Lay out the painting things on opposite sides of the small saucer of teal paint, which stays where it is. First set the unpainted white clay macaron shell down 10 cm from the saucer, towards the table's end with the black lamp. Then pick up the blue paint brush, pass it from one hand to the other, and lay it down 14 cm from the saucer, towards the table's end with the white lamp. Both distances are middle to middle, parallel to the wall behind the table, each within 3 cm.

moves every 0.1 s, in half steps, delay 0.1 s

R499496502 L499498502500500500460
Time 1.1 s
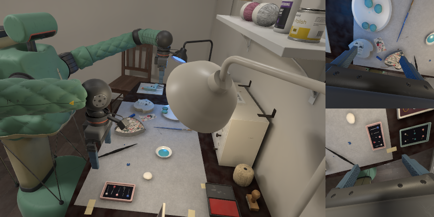C530 R457617373500600500493500400110e344547316 L504604514500600500493500400110e458568631

L498502490500500500460
L495508470500500500460
L493516448500500500475
L493522430
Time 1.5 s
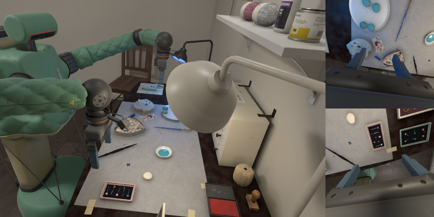C530 R457617373500600500493500400110e344546316 L504605510500600500493500400062e459568628

R496498501 L491528416e540504428
L489532408e540504422
L490534403e542508413
L489536400e541512409
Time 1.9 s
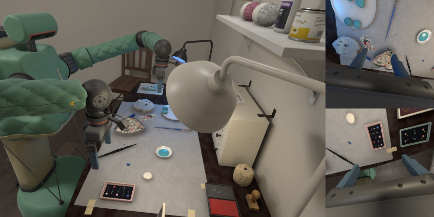C530 R457618373500600500493500400110e344547316 L502612491500600501493501400062e467568615

R499496502 L489534400e538514406
L489534398e535516402
L489534398e533518401
L489534400e528518400
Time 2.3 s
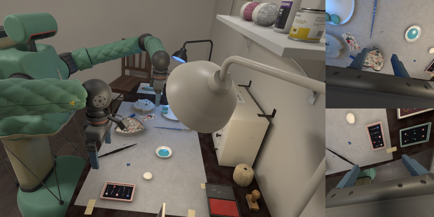C530 R457618373500600500493500400110e344546317 L500620470499600501493501400062e474569596

L489534400
L490534402
L491534399498500499500
L492534401
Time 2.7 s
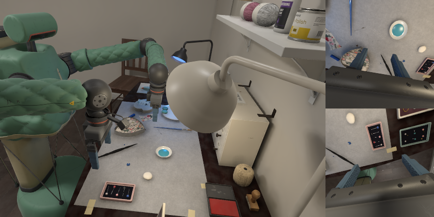C530 R457617373500600500493500400110e344546317 L498628448499600501493501400062e479572575

L489534400e508522393
L489536400
L489536400
L490540402
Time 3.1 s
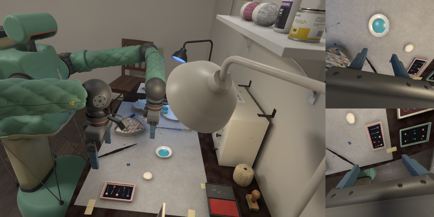C530 R457617373500600500493500400110e344546317 L497636426500600500493500400062e481576554

L490542403
L491546405
L491548416
L491546432
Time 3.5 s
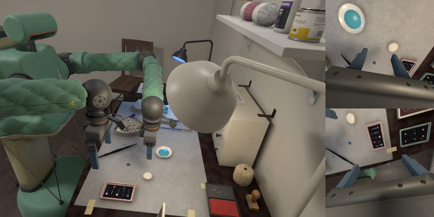C530 R457617373500600500493500400110e345546317 L495646405499600500493500400062e479582533

L494538452
L496530468
L498520482
hold
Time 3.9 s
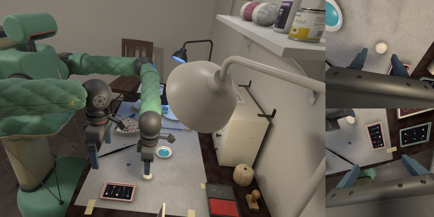C530 R457617373500600500493500400110e345546317 L494655395500600500493500400062e477588521

hold
hold
hold
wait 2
L497494505
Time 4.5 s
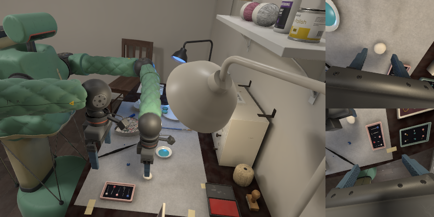C530 R457617373500600500493500400110e344546317 L494655394500600500493500400062e477589520

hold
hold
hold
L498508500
